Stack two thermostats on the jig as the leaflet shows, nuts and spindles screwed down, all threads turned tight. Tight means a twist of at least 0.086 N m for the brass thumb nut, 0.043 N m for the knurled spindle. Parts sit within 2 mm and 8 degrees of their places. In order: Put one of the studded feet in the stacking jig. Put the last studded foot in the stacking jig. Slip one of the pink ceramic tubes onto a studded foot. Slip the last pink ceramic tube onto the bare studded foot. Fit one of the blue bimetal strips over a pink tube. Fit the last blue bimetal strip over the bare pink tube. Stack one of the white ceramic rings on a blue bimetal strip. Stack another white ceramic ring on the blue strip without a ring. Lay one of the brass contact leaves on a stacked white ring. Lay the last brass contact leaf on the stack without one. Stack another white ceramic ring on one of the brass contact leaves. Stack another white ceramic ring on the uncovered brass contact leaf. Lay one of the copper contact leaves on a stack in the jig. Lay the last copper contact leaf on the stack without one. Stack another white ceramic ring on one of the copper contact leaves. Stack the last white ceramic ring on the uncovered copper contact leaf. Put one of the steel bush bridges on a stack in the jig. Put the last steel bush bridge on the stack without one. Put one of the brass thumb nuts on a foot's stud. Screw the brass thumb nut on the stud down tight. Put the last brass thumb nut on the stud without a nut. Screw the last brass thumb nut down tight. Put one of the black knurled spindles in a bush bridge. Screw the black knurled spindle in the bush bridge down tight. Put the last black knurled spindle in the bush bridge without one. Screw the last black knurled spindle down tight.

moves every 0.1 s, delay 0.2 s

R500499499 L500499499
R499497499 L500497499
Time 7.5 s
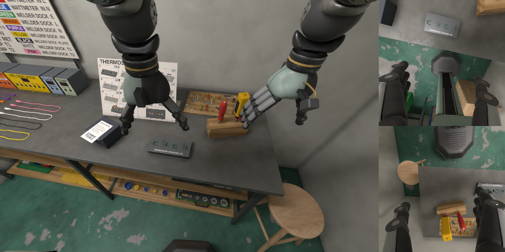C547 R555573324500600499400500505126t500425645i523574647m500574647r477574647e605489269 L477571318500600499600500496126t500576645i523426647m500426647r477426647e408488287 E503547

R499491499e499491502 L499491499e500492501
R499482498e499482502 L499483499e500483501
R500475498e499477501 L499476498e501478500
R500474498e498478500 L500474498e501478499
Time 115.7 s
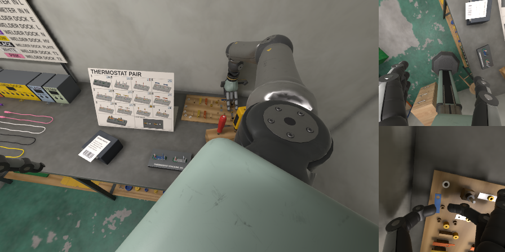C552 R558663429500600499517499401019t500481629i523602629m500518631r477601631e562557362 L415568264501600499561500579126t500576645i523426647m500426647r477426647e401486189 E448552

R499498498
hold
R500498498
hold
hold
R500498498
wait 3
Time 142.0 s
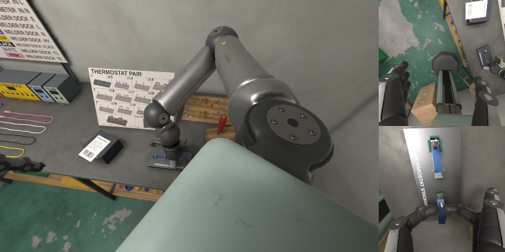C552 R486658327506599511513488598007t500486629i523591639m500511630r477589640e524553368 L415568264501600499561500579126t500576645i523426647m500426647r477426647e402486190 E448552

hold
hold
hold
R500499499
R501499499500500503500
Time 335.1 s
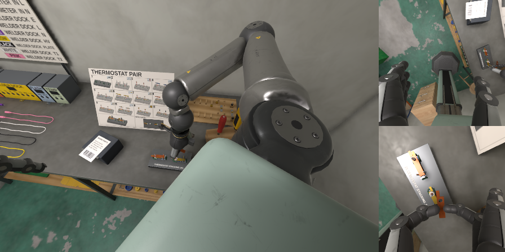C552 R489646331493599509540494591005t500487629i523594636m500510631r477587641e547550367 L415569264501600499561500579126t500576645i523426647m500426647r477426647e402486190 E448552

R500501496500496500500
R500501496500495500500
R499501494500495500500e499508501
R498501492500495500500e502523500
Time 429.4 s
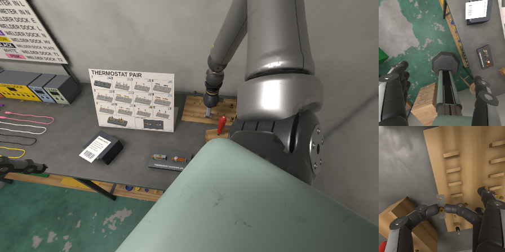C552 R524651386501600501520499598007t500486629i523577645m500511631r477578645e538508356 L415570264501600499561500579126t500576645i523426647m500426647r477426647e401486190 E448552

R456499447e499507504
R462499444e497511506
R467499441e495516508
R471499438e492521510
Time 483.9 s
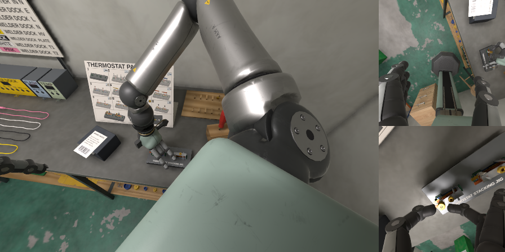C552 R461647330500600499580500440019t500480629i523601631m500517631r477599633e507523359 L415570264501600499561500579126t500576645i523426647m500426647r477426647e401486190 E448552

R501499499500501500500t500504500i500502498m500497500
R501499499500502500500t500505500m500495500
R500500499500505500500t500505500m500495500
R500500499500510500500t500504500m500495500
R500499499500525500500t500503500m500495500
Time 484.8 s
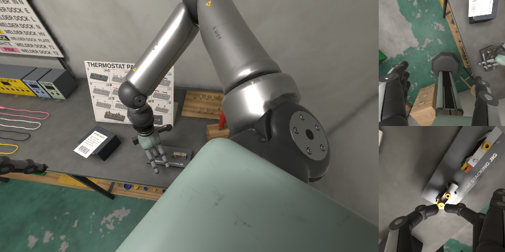C552 R461647330500600500543500410009t500485629i523600632m500511631r477599633e508524360 L415570264501600499561500579126t500576645i523426647m500426647r477426647e401486190 E448552

R500500499500548500500t500505498i500501500m500494497r500500499
R501500499499548500500i500501499m500493497r500500499
R501500499499548500500t500505497i500501499m500492496r500500499e501501501
R501500499499548500500t500506497i500498502r500501499
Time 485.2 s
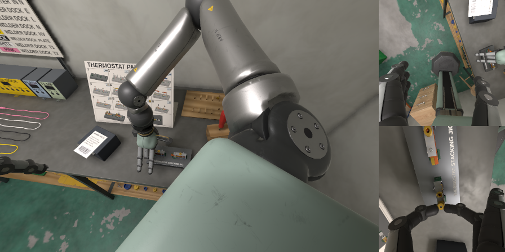C552 R461647330500600500472500404008t500485629i523596635m500511630r477595636e510527362 L415570264501600499561500579126t500576645i523426647m500426647r477426647e401486190 E448552

R501500499500548500500i500496503m500490495e497499499
R501500499500548500500t500507496r500502498
R501500499499548500500m500489494e499501500
R501500499499548500500t500508496i500497502m500488494r500502499
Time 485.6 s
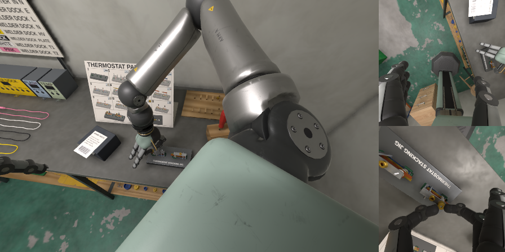C552 R461647330500600500415500447008t500485629i523594637m500511630r477592638e510527362 L415570264501600499561500579126t500576645i523426647m500426647r477426647e401486190 E448552

R501500499499548500500i500496502m500487493e499501500
R501500499499549500500
R501500499500546500500t500509495i500495503m500485492r500499500e499500500
R501500499500532500500t500510494i500494504m500485491
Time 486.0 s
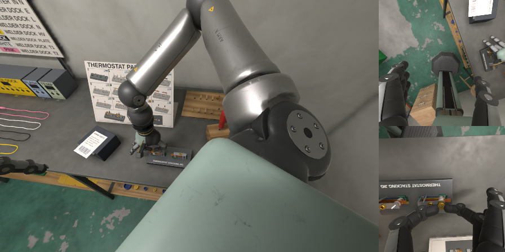C552 R461647330500600499401500517008t500486629i523589639m500511631r477592638e510528362 L415570264501600499561500579126t500576645i523426647m500426647r477426647e401486190 E448552

R500500499500517501500i500493504m500484490r500497502
R500500499500507501500i500496502m500483490r500493504
hold
Rt500511493i500497501
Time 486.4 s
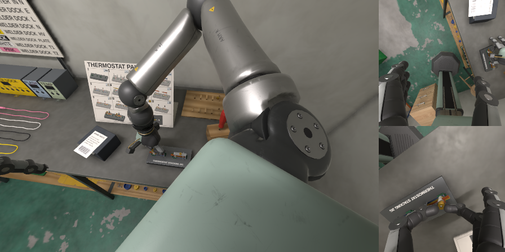C552 R461647331500600500416500555008t500486629i523583643m500511631r477590639e510528362 L415570264501600499561500579126t500576645i523426647m500426647r477426647e401486190 E448552

Ri500497501r500495502
Rt500508495m500487492r500497502
Rt500503499i500501500m500495498r500501500
R500500498500499500500t500499500i500503499m500500501r500503499
R500500498500498500500m500501500
R501500499500495500500t500499500
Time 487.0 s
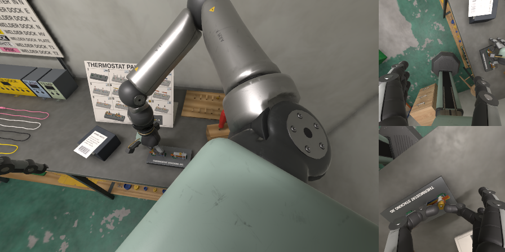C552 R461647331499600500417500556008t500486629i523580644m500511631r477583643e510528362 L415570264501600499561500579126t500576645i523426647m500426647r477426647e401486190 E448552

R501500499500489500500t500498500m500502500
R500499499501482500500t500496500m500504500
R500499499501467500500t500496500i500507496m500507500r500506496
R500499499501453500500i500513492r500510493
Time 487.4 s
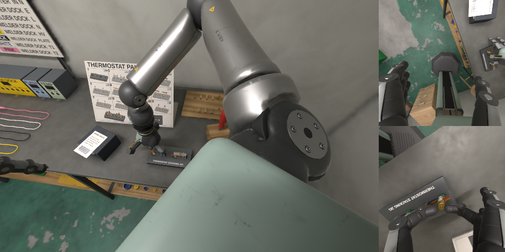C552 R461647330500600499413500549010t500485629i523582644m500512630r477585642e510528362 L415570264501600499561500579126t500576645i523426647m500426647r477426647e401486190 E448552

R500499499501447500500i500513491m500503500r500511493
R500499498501446500500i500513491r500511492
R501499499501447500500i500509493m500499500r500508493
R501499499500447500500i500506495r500505495
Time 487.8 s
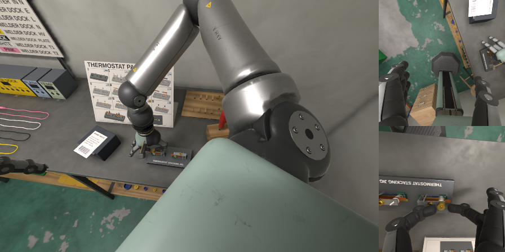C552 R461647330500600500401500488020t500481629i523592637m500518631r477593637e508524360 L415570264501600499561500579126t500576645i523426647m500426647r477426647e401486190 E448552

R500499499500447500500r500503497e499501500
R501499500501447500500i500504496e502506503
R501500499501446500500i500504496
R501500499501447500500e497498498
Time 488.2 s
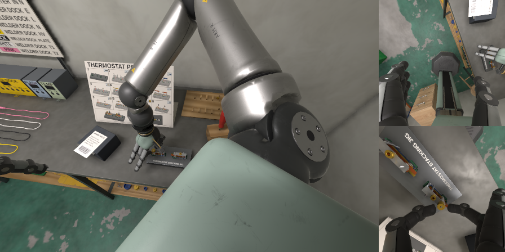C552 R461647330500600499440499420019t500481629i523599632m500517630r477598633e506522359 L415570264501600499561500579126t500576645i523426647m500426647r477426647e401486190 E448552

R501499499501446500500e501504501
R501499499501446500500r500504496
R501499499501446500500e497497498
R501499500501449500500e501504502
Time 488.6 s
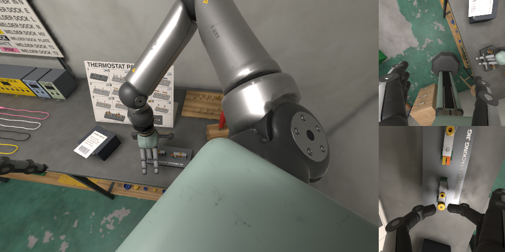C552 R461647330500600499516500401019t500480629i523599632m500517630r477599632e507522359 L415570264501600499561500579126t500576645i523426647m500426647r477426647e401486190 E448552

R501499500501465500500
R500499500500482500500e501504502
R500499499500493500500
hold
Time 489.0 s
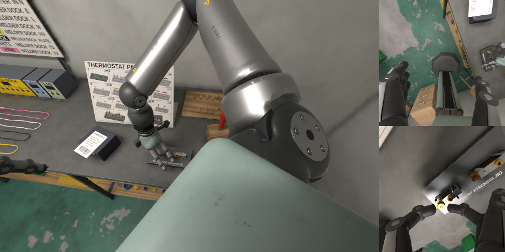C552 R462647330500600500575500434019t500480629i523599632m500517630r477599632e507523359 L415570264501600499561500579126t500576645i523426647m500426647r477426647e401486190 E448552

hold
hold
R501500499500501500500t500504500i500503497m500497500r500503497
R501500499500502500500t500505500m500495500
R500499499500505500500t500505500m500495500
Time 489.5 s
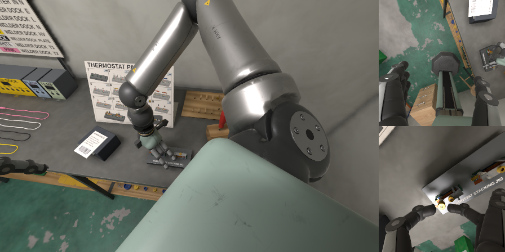C552 R461647330500600500579500439019t500480629i523599632m500517630r477599632e507523360 L415570264501600499561500579126t500576645i523426647m500426647r477426647e401486190 E448552

R500499499500510500500t500504500m500495500
R501499499500525500500t500503500m500495500
R501499499500540500500t500499500m500499500
R500500499499547500500t500502498i500503497m500495497r500503497
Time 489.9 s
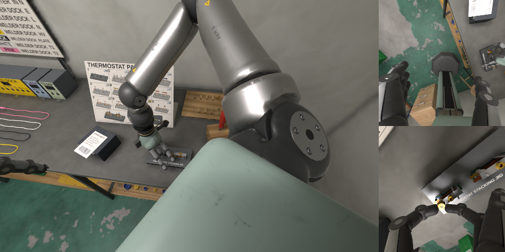C552 R461647330500600500574500433009t500485629i523598633m500512631r477599633e507524360 L415570264501600499561500579126t500576645i523426647m500426647r477426647e401486190 E448552

R500500499499549500500i500502499r500501499
R500500499500549500500t500504498i500501499m500495498e503510504
R500500499500548500500m500494497r500501499
R501500499500548500500t500505498i500498502m500493497r500501500
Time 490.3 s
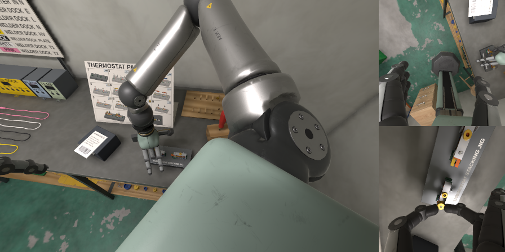C552 R461647330500600499517499402009t500485629i523598633m500511630r477598633e509526361 L415570264501600499561500579126t500576645i523426647m500426647r477426647e401486190 E448552

R501500499499549500500t500505497i500495504e498500499
R501500499499549500500t500506497m500492496r500499500
R501500499500548500500i500497502m500491495r500497502
R501500499500549500500t500507496i500497502m500490494r500494504e499501500
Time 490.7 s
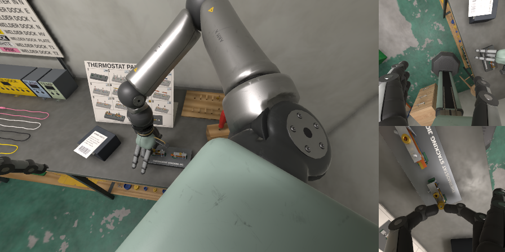C552 R461647330500600500447500415009t500485629i523597634m500511631r477597634e510528362 L415570264501600499561500579126t500576645i523426647m500426647r477426647e401486190 E448552

R501500499499548501500i500497502m500489494r500493504
R501500499499548501500t500508496i500496503m500488494r500493504e499498499
R501500499499548500500t500508495i500495503m500488493r500495503
R501500499499549500500
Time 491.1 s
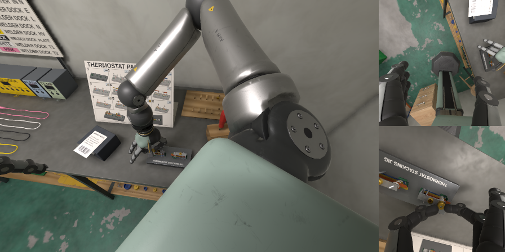C552 R461647330500600500404500472009t500485629i523593637m500511631r477591638e510528362 L415570264501600499561500579126t500576645i523426647m500426647r477426647e401486190 E448552

R501500499500545500500t500509495i500497502m500486492r500496502e500501501
R501500499500533500500t500510494i500496502r500496502
R500500499500517500500i500496502m500485491r500496502
R500500499500506500500
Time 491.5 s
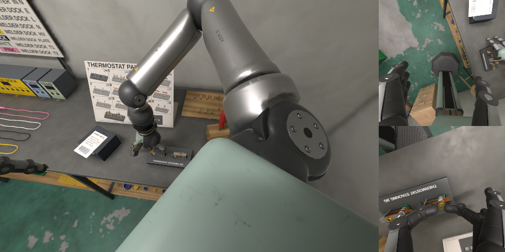C552 R461647330500600500409500541008t500485629i523588640m500511630r477586641e510528362 L415570264501600499561500579126t500576645i523426647m500426647r477426647e401486190 E448552

Rt500511493i500495502m500483490r500497502
Ri500495502r500496502
hold
Rt500508495m500487493r500498501
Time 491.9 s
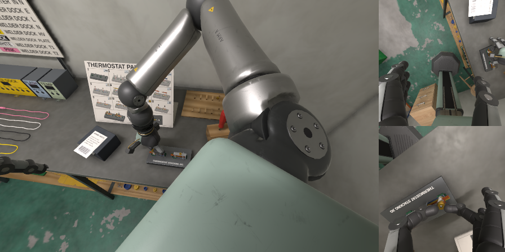C552 R461647330500600500417500555008t500485629i523582643m500511630r477581643e510528362 L415570264501600499561500579126t500576645i523426647m500426647r477426647e401486190 E448552

Rt500503499i500501500m500495498r500501500
Rt500499500i500502499m500500501r500502499
R501499499500498500500m500501500
R501499499500495500500t500499500
R500500499500489500500t500498500m500502500
R500500499500482500500t500496500m500504500
R500499499501467500500t500496500i500502499m500505500r500502499
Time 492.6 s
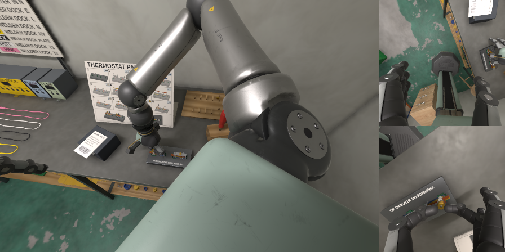C552 R461647330500600500415500553010t500484629i523581643m500512630r477581643e510528362 L415570264501600499561500579126t500576645i523426647m500426647r477426647e401486190 E448552

R500498498501453501500i500510495r500510494
R500499498501448500500t500499500i500512493r500516491
R500499499501447500500i500513492r500515491
R500499499500446500500i500512491r500510492
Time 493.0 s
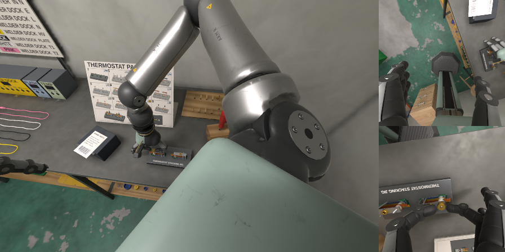C552 R461647330500600500400500508018t500481629i523585642m500516631r477584642e509525361 L415570264501600499561500579126t500576645i523426647m500426647r477426647e401486190 E448552

R501499499500447500500r500506495
R501499499501446500500i500505496e499501500
R501499499501446500500e502506503
R501500499501447500500i500501499r500502498
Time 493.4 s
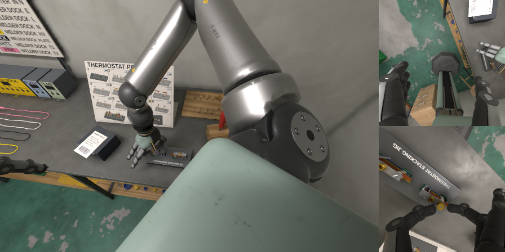C552 R461647330500600499425499434019t500481629i523600632m500517631r477598633e506521359 L415570264501600499561500579126t500576645i523426647m500426647r477426647e401486190 E448552

R501500499501447500500e497497498
R501499499501447500500i500501499r500501499e502504502
R501499500501446500500r500503497
R501499500501446500500e497497498
